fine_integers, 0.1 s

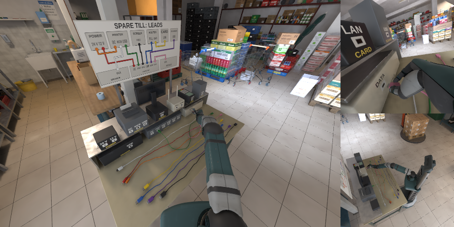R 905 -118 54, 72 44 -54, 53 -85 1, 0, tips 15 34 124, 16 60 125, 6 38 71. Base. Head -3 39. Camera 26 169 769, 77 -4 -63, -5 -100 0
90486,-11751,5357,-24601,-7092,-13420,0,1528,3442,12400,1616,5984,12516,598,3810,7057,0,0,0,-531,6869

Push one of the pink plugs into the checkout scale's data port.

91323,-11183,5351,-24524,-7096,-13446,0,1823,5999,11367,2049,3387,11338,593,3823,7087,4,0,-6,-536,6872
